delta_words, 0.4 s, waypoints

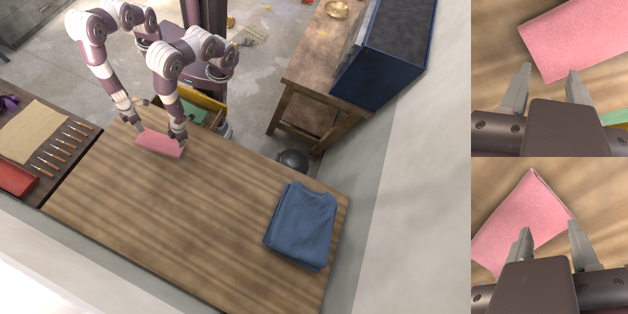R -431 997 545, 6 99 -14, -61 15 78, 47. L -222 1000 470, -15 99 -8, -61 -3 79, 47. Base. Camera 1884, 6 93 36, 100 -7 0

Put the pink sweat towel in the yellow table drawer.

R left 5 down 8 near 12 ccw 27 L left 3 down 7 near 11 tipaway 7 ccw 27 tipleft 1 B500500500
